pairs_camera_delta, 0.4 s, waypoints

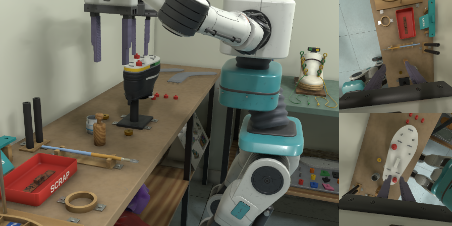R -101 -210 1281, -4 95 32, 100 4 0, 29. L -155 -145 1004, -4 94 33, -96 -13 25, 70. Base. Camera 485, 4 -95 -32

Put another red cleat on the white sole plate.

R: position x=+14 y=-40 z=+97 rotation rx=+1.2 ry=-24.1 rz=-8.2 | L: position x=+0 y=+0 z=+1
